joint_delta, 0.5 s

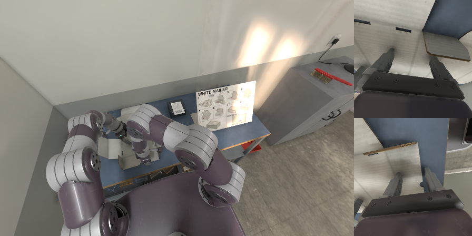R joints -42 43 36 88 -22 10 -25, 354 58 21, 9 0 -100, -100 2 -9, 60. L joints 2 58 34 52 25 40 -113, 543 145 20, 0 -27 -96, 100 -2 1, 94. Torso joints 804. Base. Head -18 53. Camera 14 -21 831, 57 -19 -80, -31 -95 0

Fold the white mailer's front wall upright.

R511528480487517503473500 L500529494481502497498500 B500500500
